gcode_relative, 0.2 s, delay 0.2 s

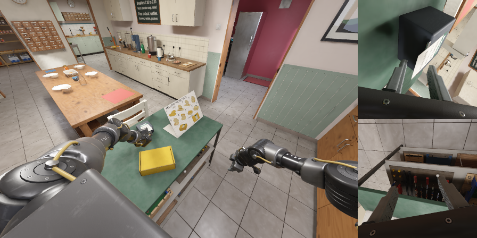R 638 -17 151, 30 21 -93, -95 -3 -31, 70. L 609 664 84, 65 59 -48, 18 49 85, 36. Base. Head 32 40. Camera 123 46 840, 65 41 -64, 53 -85 0

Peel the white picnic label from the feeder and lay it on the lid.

T2 G91 G1 X-0.8 Y0.1 Z14.7 A0.4 B0.2 C0.2 S36.0
